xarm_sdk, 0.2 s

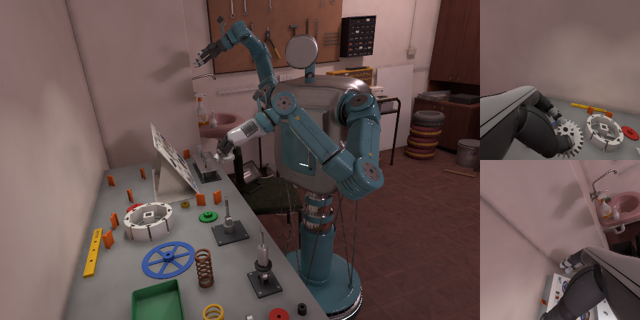R 330 -432 565, 93 -9 -36, -24 -90 -38, 96, tips 15 -12 123, 21 106 124, 4 106 125. L 531 106 321, 21 -67 -71, -96 -29 0, 10, tips 15 -28 124, 16 -63 125, 6 -44 63. Base. Camera 920 826 624, -48 -79 -38, -84 55 -7
right.set_servo_cartesian([330.4, -432.4, 565.1, -133.6, -58.7, -56.6])
right.set_gripper_position(850)
right.move_thumb(15.0, -12.0, 123.1)
right.move_index(21.2, 105.6, 124.3)
right.move_middle(4.0, 106.3, 125.3)
left.set_servo_cartesian([530.6, 106.2, 321.5, 180.0, -44.7, -73.0])
left.set_gripper_position(90)
left.move_thumb(15.2, -28.2, 124.0)
left.move_index(16.4, -62.6, 125.3)
left.move_middle(6.4, -44.1, 63.4)
base.move(0.0, 0.0, 0.0)

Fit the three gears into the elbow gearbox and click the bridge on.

right.set_servo_cartesian([330.3, -432.3, 565.6, -133.6, -58.7, -56.6])
left.set_servo_cartesian([526.1, 101.9, 331.6, 179.9, -45.2, -75.0])
left.set_gripper_position(0)
left.move_thumb(16.6, -43.5, 119.4)
left.move_index(17.4, -47.6, 120.3)
left.move_middle(6.4, -45.1, 62.4)
base.move(0.1, 0.1, 0.0)
